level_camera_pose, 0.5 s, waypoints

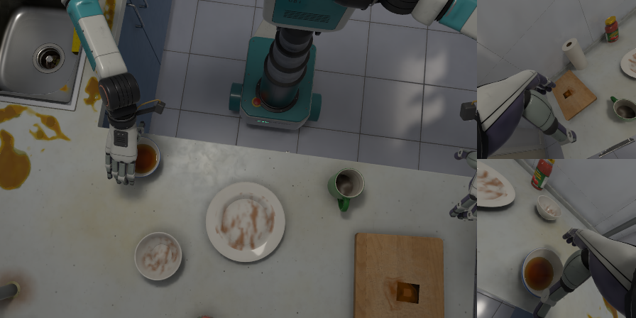R -259 1055 185, 0 100 0, -16 0 -99, 93, tips 15 -31 109, 21 124 105, 4 126 109, -13 126 105, -31 120 81. L 431 777 77, 0 100 0, 14 0 99, 93, tips 15 10 122, 21 -103 119, 4 -105 123, -13 -106 119, -28 -102 98. Camera 1157, 1 99 16, 100 -1 0
R435764296500600500484500401093t500500500i500500500m500500500r500500500l500500500 L608694269500600500514500599093t500500500i500500500m500500500r500500500l500500500

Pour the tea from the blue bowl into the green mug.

R436774296500600500484500401093t500514508i500493504m500495502r500496504l502496505 L608694269500600500513500599093
